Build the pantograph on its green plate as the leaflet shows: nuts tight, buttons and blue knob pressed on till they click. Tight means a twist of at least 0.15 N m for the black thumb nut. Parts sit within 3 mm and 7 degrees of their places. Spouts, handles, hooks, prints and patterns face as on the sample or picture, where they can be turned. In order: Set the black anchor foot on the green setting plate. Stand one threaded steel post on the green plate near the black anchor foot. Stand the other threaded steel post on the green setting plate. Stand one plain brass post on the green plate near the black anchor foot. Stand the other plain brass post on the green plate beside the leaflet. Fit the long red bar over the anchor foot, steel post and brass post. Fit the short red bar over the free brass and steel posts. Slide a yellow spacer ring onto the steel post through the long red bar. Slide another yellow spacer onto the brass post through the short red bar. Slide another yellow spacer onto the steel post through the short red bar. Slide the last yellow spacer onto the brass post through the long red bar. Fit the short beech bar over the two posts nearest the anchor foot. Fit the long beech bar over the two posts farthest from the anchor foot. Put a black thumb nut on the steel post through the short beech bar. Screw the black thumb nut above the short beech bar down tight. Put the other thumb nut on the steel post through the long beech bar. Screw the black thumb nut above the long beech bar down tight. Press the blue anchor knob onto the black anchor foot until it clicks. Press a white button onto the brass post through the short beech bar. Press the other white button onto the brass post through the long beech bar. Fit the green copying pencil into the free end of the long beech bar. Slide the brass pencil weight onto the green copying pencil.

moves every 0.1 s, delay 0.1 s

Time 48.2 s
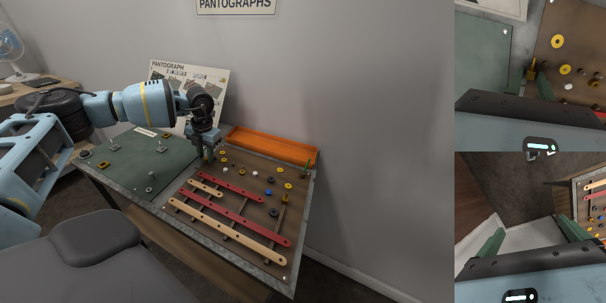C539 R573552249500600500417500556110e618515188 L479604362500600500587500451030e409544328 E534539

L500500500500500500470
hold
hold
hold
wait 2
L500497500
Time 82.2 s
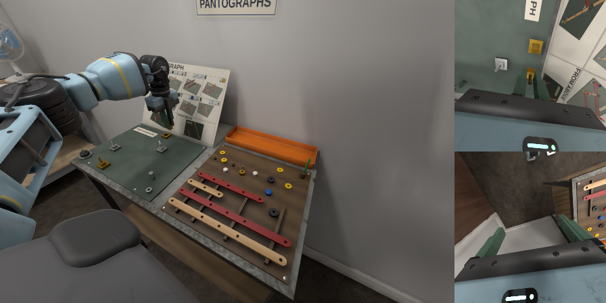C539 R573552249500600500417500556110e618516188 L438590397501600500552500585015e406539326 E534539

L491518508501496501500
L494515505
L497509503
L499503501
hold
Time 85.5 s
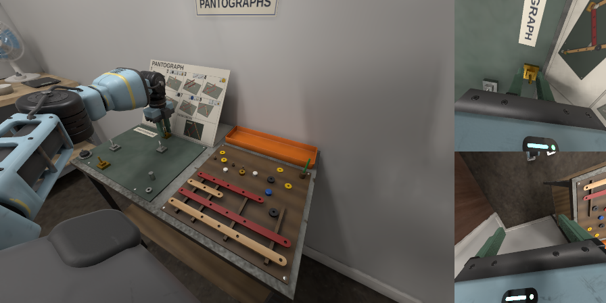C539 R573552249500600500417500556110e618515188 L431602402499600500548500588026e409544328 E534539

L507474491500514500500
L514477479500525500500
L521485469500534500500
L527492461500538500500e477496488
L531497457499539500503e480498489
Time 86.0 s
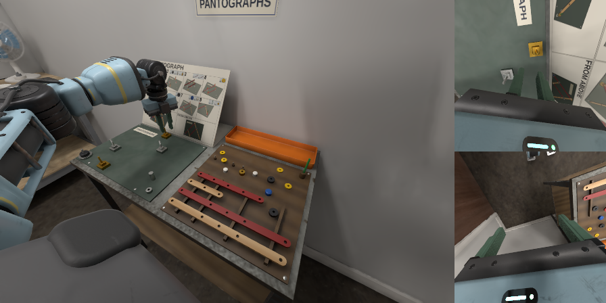C539 R573552249500600500417500556110e618515188 L438591392499600501580500560026e402540324 E534539

L531500455499539500500e485501492
L532501455499540499500e489501494
L532500455499540499500e494498496
L532501455499540500500
L532501455499539500500
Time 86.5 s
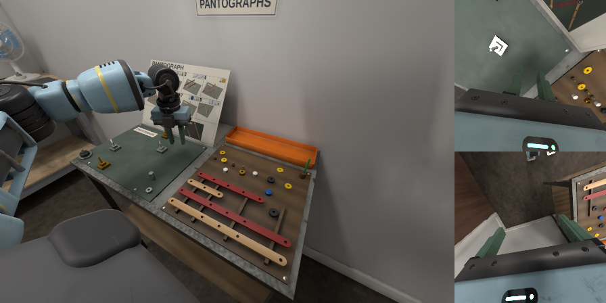C539 R573552249500600500417500556110e618515188 L455591368500600501599501489029e394540320 E534539

L532500455499539500500
L532500455499540500500
L532501456499539499500
L532501456499538499500e514495507
L532500456499539500500e519492509
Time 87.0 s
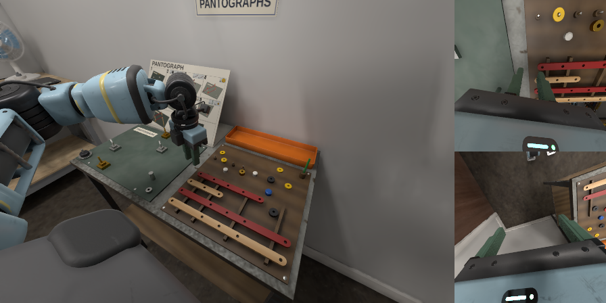C539 R573552249500600500417500556110e618515188 L473591343500600501566501425029e397539322 E534539

L531499457499539500500
L532500455499539500500
L531501455499539500500
L531502457500539499500
L527505462499538499500e534495508
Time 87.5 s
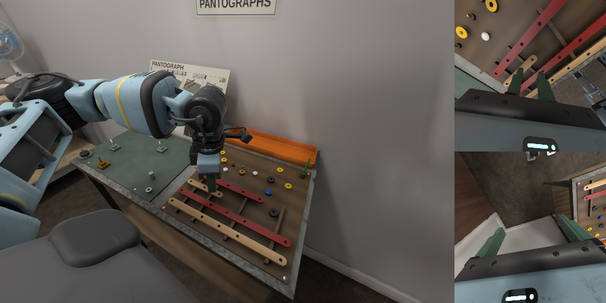C539 R573552249500600500417500556110e618515188 L490591319499600500497500400029e411536328 E534539

L522508469499535500500
L514507481500525500500
L507505491500514499500
L502502497499506499500
hold
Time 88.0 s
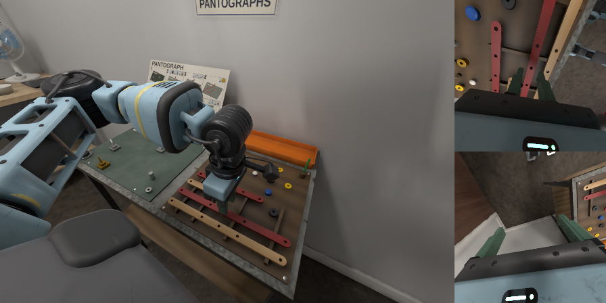C539 R573552249500600500417500556110e618515188 L498594307500600501452501412029e425536331 E534539

hold
hold
hold
L500502500
L500505499
L500511499
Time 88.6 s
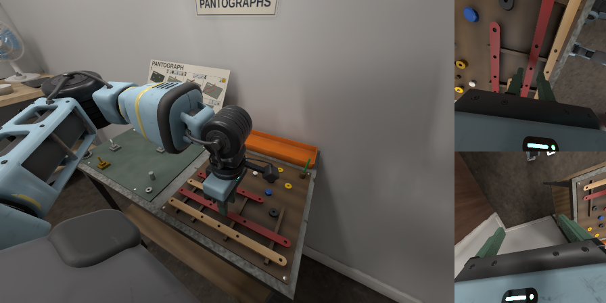C539 R573552249500600500417500556110e618515188 L498595307500600500452500413029e425536331 E534539

L500516500500499500500
L500516500
L500512500
L500506500
hold
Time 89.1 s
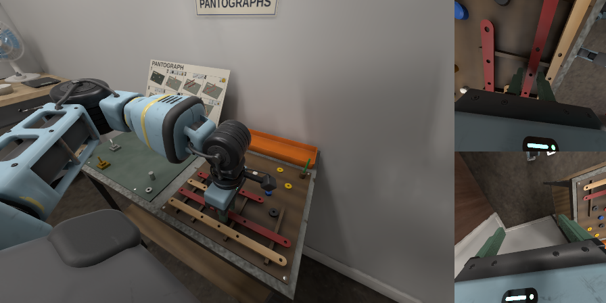C539 R573552249500600500417500556110e618515188 L498602307500600500452500412029e425540331 E534539

hold
L500500500500500500471
hold
hold
hold
hold
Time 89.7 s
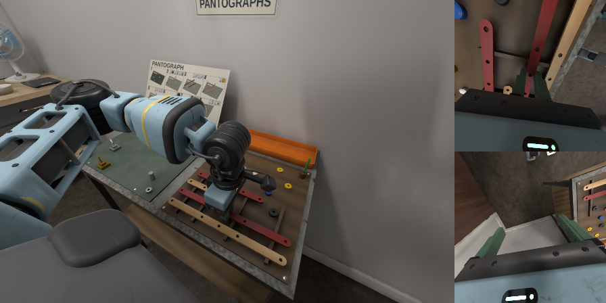C539 R573552249500600500417500556110e618515188 L498602307500600500452500412017e425540331 E534539

hold
L500496500
L499490500
L496480503501498500500
L491474507500496500500
L481478515500493501500e474488494
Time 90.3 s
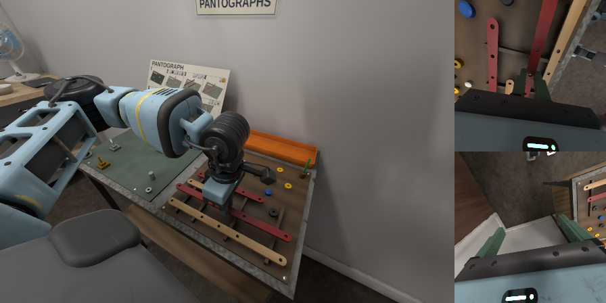C539 R573552249500600500417500556110e617515188 L497596308500600500454501411017e424538331 E534539

L471485523500491501500
L462493529500489500500
L458498531500489500500
L457500533500489500500
L458500533500489500500
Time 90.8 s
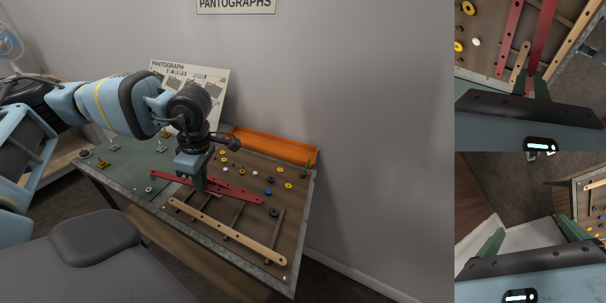C539 R573551249500600500417500556110e618515188 L479590322500600500471500404017e404538325 E534539

L458500533500489501500e464505479
L458500533500489501500
L458500533501489500500
L457501533501489500500
L458500534500489500500
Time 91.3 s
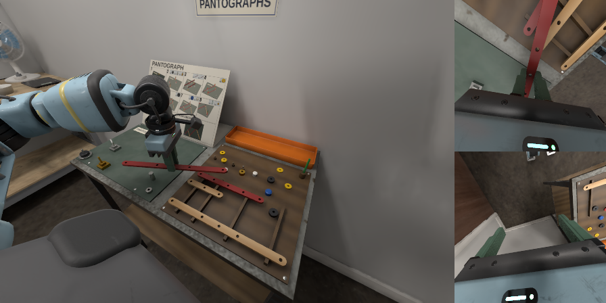C539 R573552249500600500417500556110e618516188 L455591340500600500492500400017e385542314 E534539

L458500534500489501500
L457500533501489501500
L458500533501489500500
L458500533500489500500
L457500534500489500500
